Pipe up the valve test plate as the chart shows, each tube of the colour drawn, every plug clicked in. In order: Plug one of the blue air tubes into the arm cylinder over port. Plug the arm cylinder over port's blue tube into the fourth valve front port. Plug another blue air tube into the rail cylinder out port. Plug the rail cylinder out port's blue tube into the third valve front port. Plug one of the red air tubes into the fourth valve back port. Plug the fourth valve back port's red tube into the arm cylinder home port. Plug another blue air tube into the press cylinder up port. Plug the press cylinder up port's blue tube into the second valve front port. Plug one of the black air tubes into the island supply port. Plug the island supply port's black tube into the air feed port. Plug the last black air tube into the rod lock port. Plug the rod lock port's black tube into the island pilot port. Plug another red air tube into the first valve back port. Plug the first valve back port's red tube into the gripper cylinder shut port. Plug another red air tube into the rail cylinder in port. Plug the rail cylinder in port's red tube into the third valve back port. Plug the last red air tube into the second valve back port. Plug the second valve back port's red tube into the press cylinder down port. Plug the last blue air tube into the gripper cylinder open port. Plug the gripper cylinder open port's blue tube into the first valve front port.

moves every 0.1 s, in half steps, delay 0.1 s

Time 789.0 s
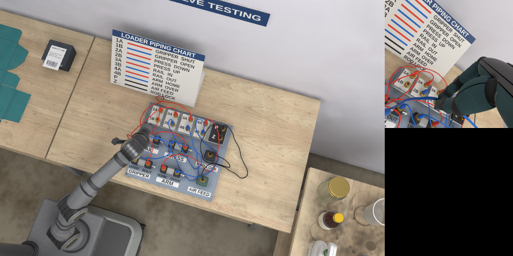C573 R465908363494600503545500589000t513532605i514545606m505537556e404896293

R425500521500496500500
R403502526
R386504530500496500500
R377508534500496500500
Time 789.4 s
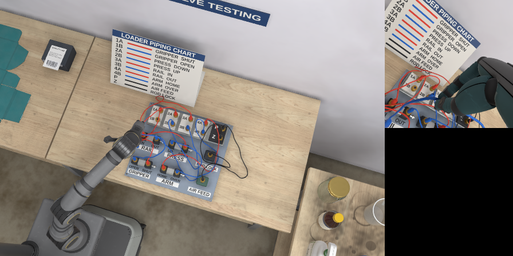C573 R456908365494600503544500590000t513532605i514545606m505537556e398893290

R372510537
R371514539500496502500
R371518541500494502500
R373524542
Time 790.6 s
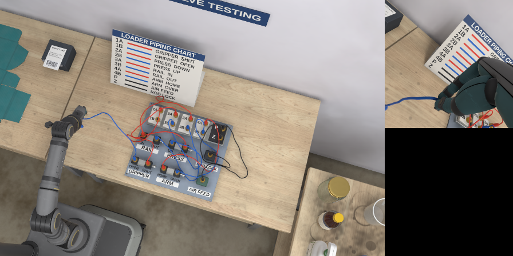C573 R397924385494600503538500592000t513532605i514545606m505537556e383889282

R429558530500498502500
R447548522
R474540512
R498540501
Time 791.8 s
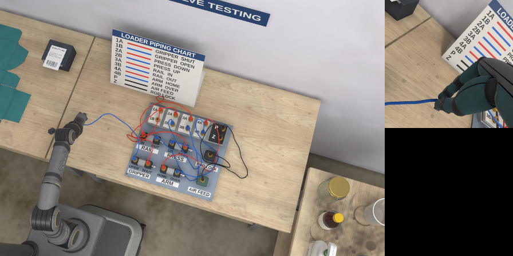C573 R395951386494600503537500593000t513532605i514545606m505537556e383890282

R564562472498500493500
R562566474498500493500
R560568473498500491500
R557572475498500493500
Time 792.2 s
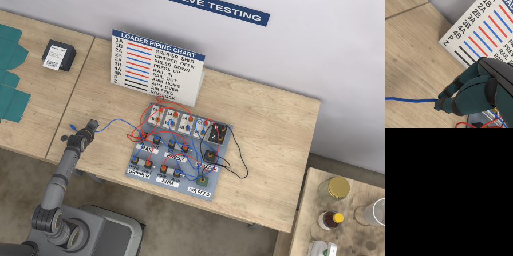C573 R406961381497600501537500593000t513532605i514545606m505537556e384890282

R553572476496500491500
R551574477496500491500
R546572480496500491500
R540566481496500491500
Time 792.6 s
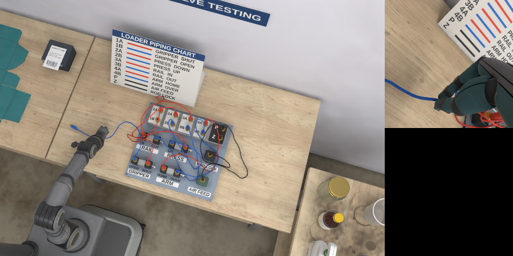C573 R415972377501600500537500593000t513532605i514545606m505537556e386890285

R532554485
R524542487498500493500
R516526494
hold
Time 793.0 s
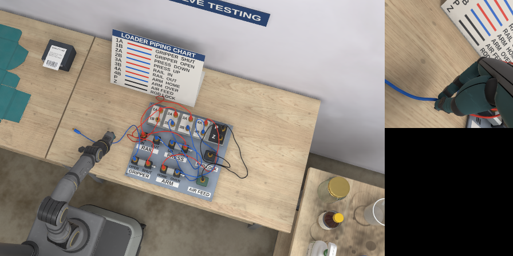C573 R420981375505600498537500593000t513532605i514545606m505537556e389891289

hold
hold
hold
hold
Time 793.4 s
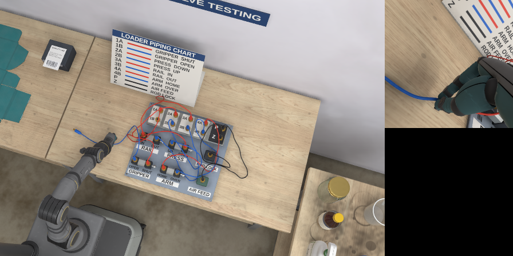C573 R421984374507600497537500593000t513532605i514545606m505537556e389891290

hold
R502498500
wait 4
Rt500505498i500494498m500500501
Rt500498499i499503500m500500504
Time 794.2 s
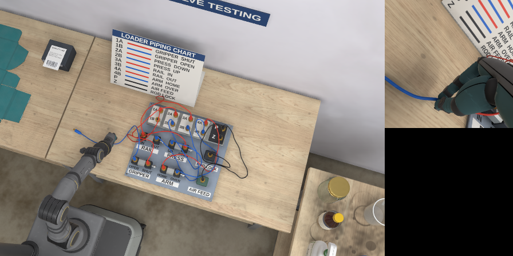C573 R422984374507600497537500593000t513532605i514545606m505537556e389891290

Rt500492499i499509499m500499506
Rt500492499i499511499m500500505
Rt500492499m500500502
Rt500497500i499505500m500500502
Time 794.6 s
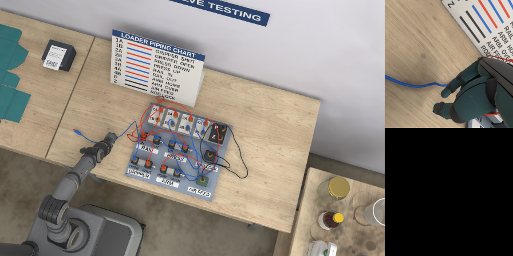C573 R422984374507600497537500593006t512526604i513552605m505536561e389891290

Ri499501500m500500501
hold
Ri500499500
R502498500
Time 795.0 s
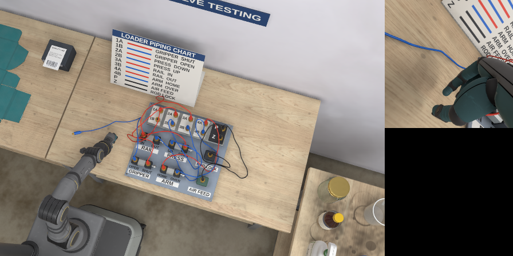C573 R422984374507600497537500593009t513524604i513555605m505536562e389891290

hold
R500494500
R490478506
R479456511
R476418507
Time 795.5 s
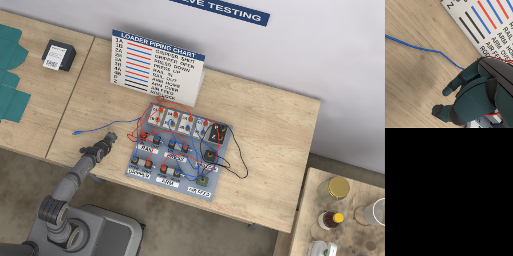C573 R421982374507600497537500593009t513524604i513554605m505536562e389891289

R478390489t500502500i500498500
R479384452t500504499
R472398417t500502500i500499500
R472428409t500503499i500498499
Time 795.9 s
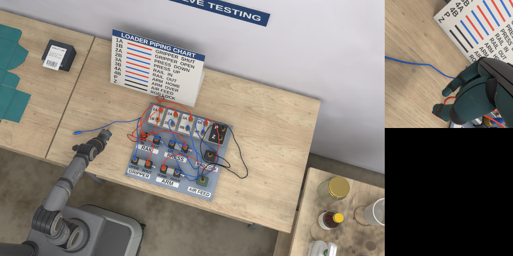C573 R417966371507600498537500593006t513526604i513553605m505536562e385889281

R478456421t501505499i501495499m500500498
R487480452t500501500i500499500m500501500
Rt500503499i500496499m500500498
R499498494t500497501i500503501m500500501
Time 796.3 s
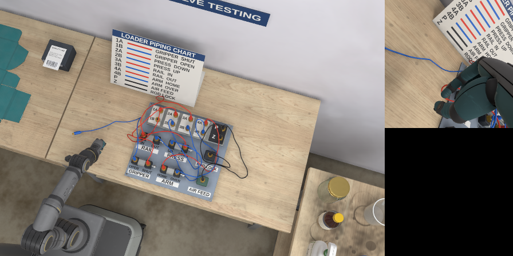C573 R413958359507600498537499593002t513529604i513550605m505537561e378890265

Ri500502501
hold
hold
B498503500
B492513500
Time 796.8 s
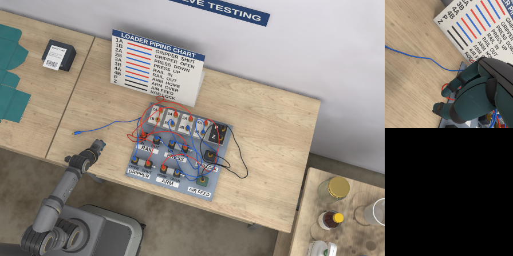C573 R413958359507600497537500593005t513527604i513552605m505536562e377890264

B484527500
B476541500
B471549500
B469551500
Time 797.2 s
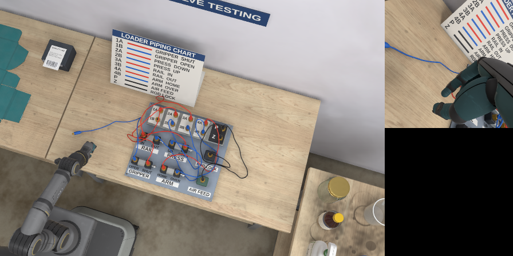C573 R401958356507600497537500593005t513527604i513552605m505536562e367890262

B472547500
B477539500
B485526500
B493512500
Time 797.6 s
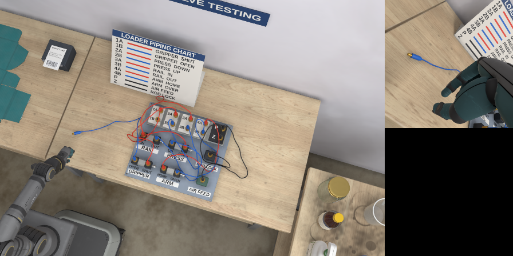C573 R380958351507600498537500593005t513527604i513552605m505536562e346890257

hold
hold
hold
hold
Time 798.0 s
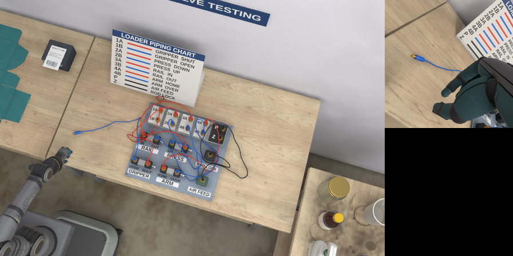C573 R379958351507600497537500593005t513527604i513552605m505536562e343890256

hold
hold
R509500513505502512500
R517500525510504525500
R530500546516508543500
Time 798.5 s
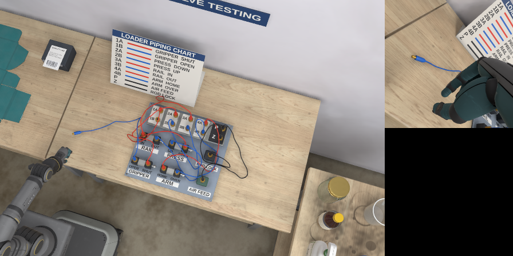C573 R379958352504600499537500593005t513527604i513552605m505536562e343890256

R541502561522510555500
R551504578528512564500
R559506590533512568500
R561510597537514570500
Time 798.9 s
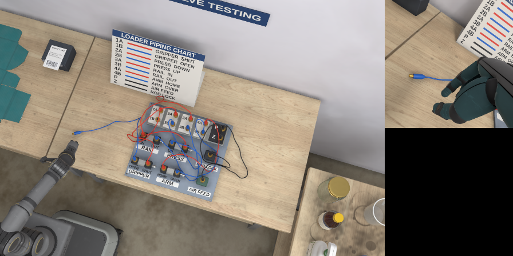C573 R384959361475596510542501591005t513527604i513552605m505536562e349889265

R561520599541514571500
R554544585542514572500
R546570566541514569500
R531596540534512555500
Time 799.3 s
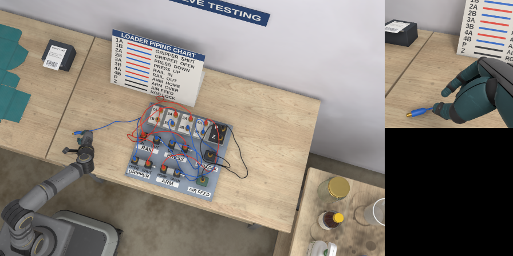C573 R391962377442575531548501588005t513527604i513552605m505536562e358893286

R518612521524510537500
R506606508514506520500
R502588500
R500554500
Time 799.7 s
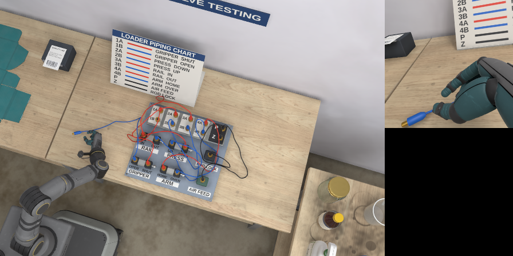C573 R394978381430557542552500586005t513527604i513552605m505536562e369902299

hold
hold
hold
hold
R500482500
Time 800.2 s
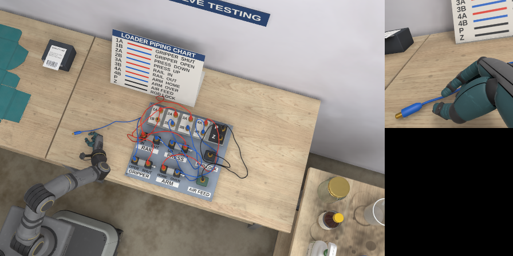C573 R394983381429556543552500585005t513527604i513552605m505536562e371906302

R498462500500498500500
R486436497500490500500
R470426495500478500500
R443440490500466500500
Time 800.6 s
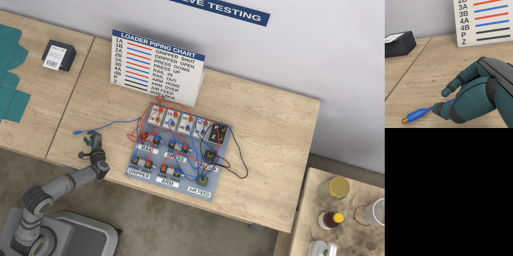C573 R393977381428556541550500587005t513527604i513552605m505536562e370904300

R421464485500458500500
R419486485500460500500
R435496489500470500500
R461500493500482500500
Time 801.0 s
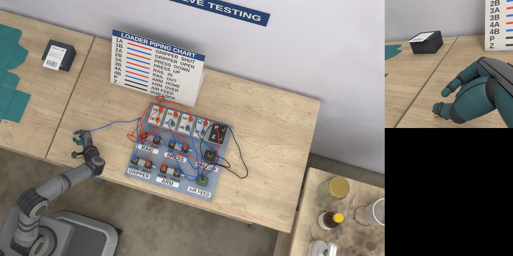C573 R381971378422557526531500595005t513527604i513552605m505536562e367901297

hold
hold
hold
hold
B502497500
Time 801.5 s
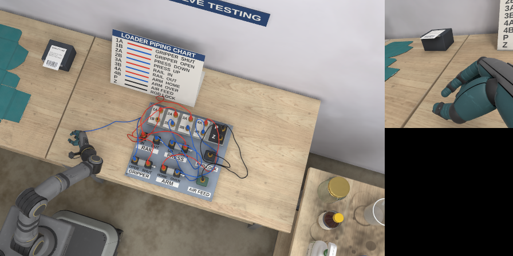C573 R378971378420557521526500597005t513527604i513552605m505536562e366900297

B509490500
B519480500
R505502503500500502500 B529469500
R505502503 B536460500
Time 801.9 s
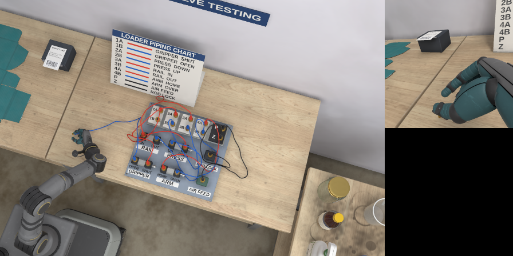C573 R383971380420557521526500597005t513527604i513552605m505536562e371900299

B541454500
B544452500
B544452500
B542455500
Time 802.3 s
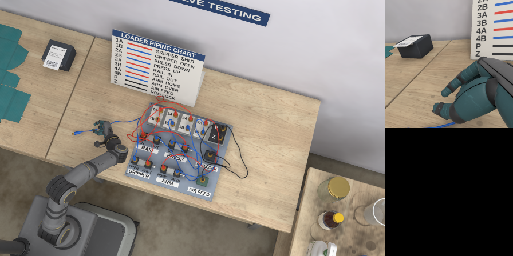C573 R403971389420556521526500597005t513527604i513552605m505536562e392900309

B536461500
B528469500
B518480500
B508491500
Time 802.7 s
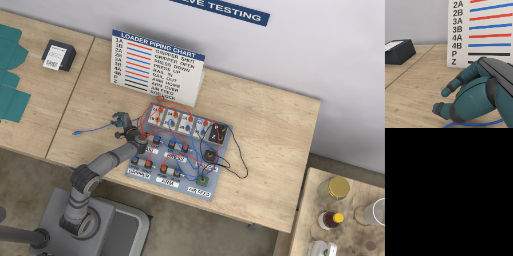C573 R425971399420556521526500597005t513527604i513552605m505536562e412900318

hold
hold
hold
hold
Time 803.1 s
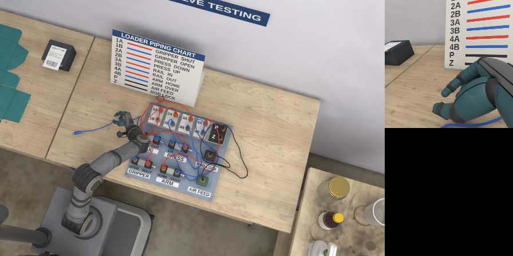C573 R425971400420556521526500597005t513527604i513552605m505536562e414900319

R500476500
R494454499500496500500
R466442494500482500500
R433450488500468500500
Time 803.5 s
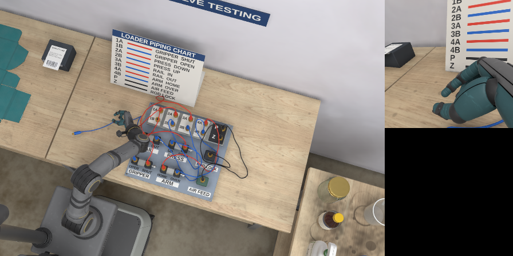C573 R425968400420556521525500597005t513527604i513552605m505536562e413900318

R397470484500456502500
R374492478500450502500
R370524477500444502500
R378552477501444502500
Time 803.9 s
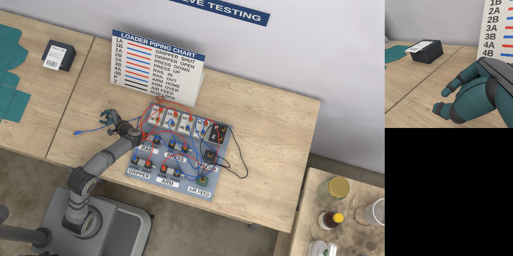C573 R409963396417556501502500600005t513527604i513552605m505536562e410897316

R415582486501454502500
R452598493500468502500
R484596498500484500500
R496580499
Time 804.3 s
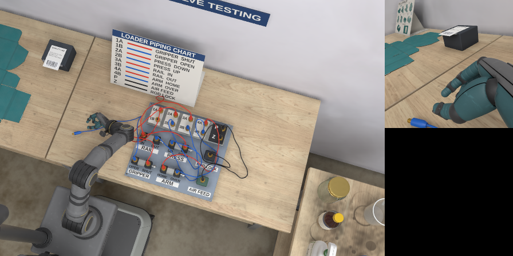C573 R396973393418555483479500598005t513527604i513552605m505536562e410902323

R500550500
hold
hold
hold
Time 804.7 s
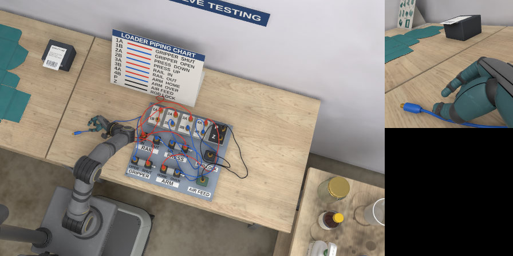C573 R395984393419555480476500597005t513527604i513552605m505536562e413906328

hold
R493504496
R481510493
R469518491
R464524489
R464530489
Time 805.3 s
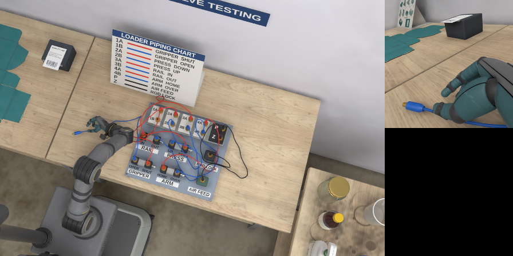C573 R393985392419555480476500597005t513527604i513552605m505536562e412906328

R465532490498498501500
R473530492
R482522496
R492512498500500500500
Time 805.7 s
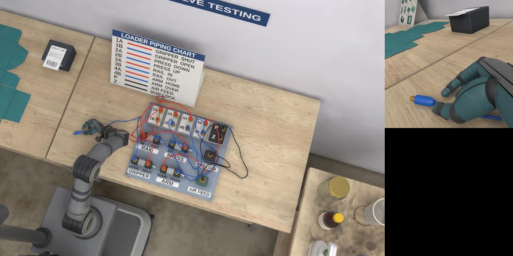C573 R387990391419555479476500597005t513527604i513552605m505536562e412907329

hold
Rt499499500
hold
Ri499501500
Rt498499500
Rt499504500i500495500
hold
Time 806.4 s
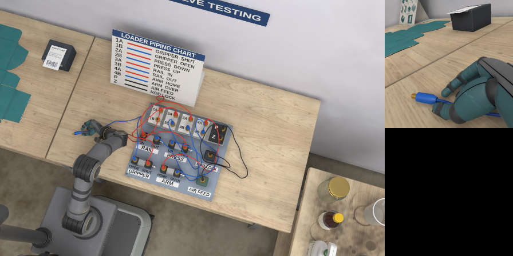C573 R386991391419555479476500597005t513526604i513552605m505536562e412908330

Rt499505500i500494500
R500504498t499505500i501493500
Rt499505500i501493499
Rt499505500i501493499
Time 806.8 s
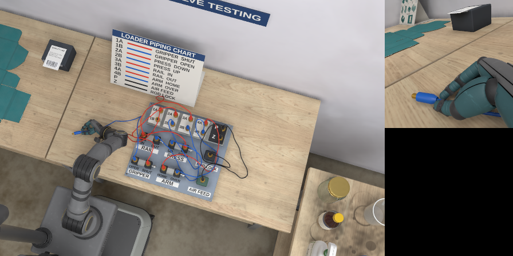C573 R386991391419555479476500597000t514531605i514547606m505536562e412908330

Rt499505500i501493498
Rt499506500
Rt499505499i501495499
Rt499509497i501490497m500500499
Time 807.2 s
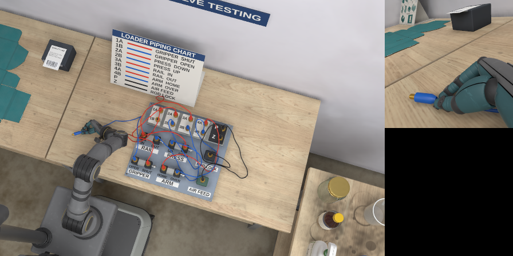C573 R386991390419555479476500597000t514533606i514546606m505536562e412908330

Rt499509496i502488496m500500497
hold
Rm500500497
Rm500500497
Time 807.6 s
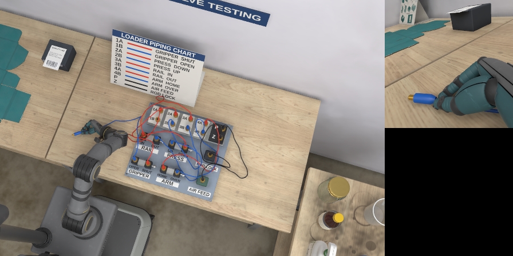C573 R386991391419555479476500597000t515532606i515545606m505537559e412908330

hold
Rm500500497
hold
R500496500m500501498
R500476498506500499500
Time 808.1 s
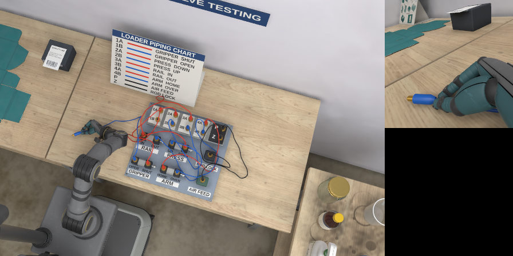C573 R386991391419555479476500597000t515532605i515545606m505537556e412908330

R500448498513502497500
R500412498520502494500t498509497i500492497
R500384498527502492500m500499501
R500362498529500490500m500499502
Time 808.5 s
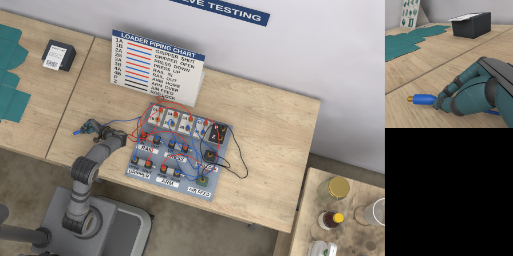C573 R386985390420557483476496597000t515532605i515545606m505538555e410904326

R503348497528498488500t499508498
R513342497515496487500
R526344496498498483500
R547362495474504481500t499509497i502490497
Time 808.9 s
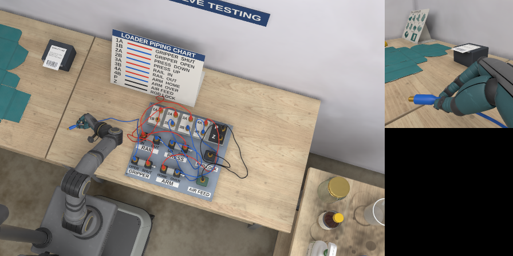C573 R386966390423563491476484596000t514533605i514546606m505537556e405894312

R565384493452514478500i502489497
R580416492440528477500t499510497i502489496m500500499
R588442492436538476500
R589466490438546477500m500501499
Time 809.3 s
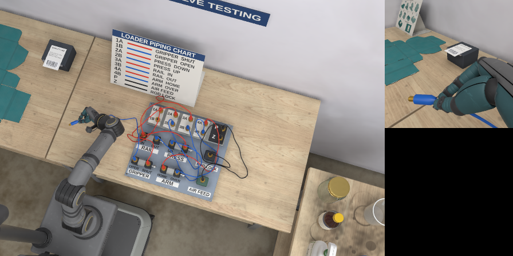C573 R395943389431570482479505598000t515532606i514544606m505537557e402892304

R589480490440550477500t498509497i501492497
R587490490444554478500
R584496491448556477500m500500501
R576500491454556479500
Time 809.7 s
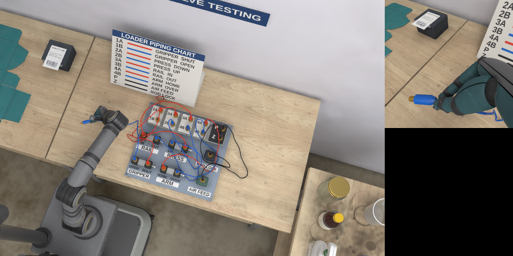C573 R409938387434571476507538592000t514532606i514544606m505537556e403892305

R568500492460552480500
R555498493467544482500
R542498496475534486500
R525500498
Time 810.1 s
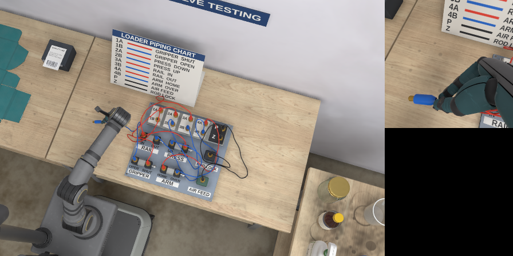C573 R421938386435573478538556574000t514532606i514544606m505537556e404893308

R513500499493510496500
Rm500500501
hold
hold
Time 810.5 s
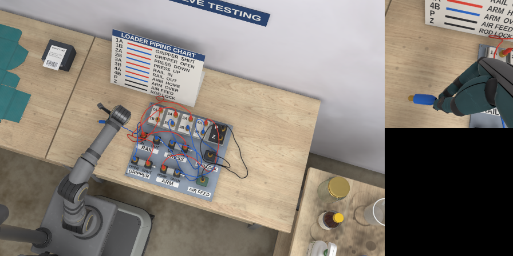C573 R424938386436574479546559566000t514532606i514544606m505537557e404893309

hold
hold
hold
R500500500
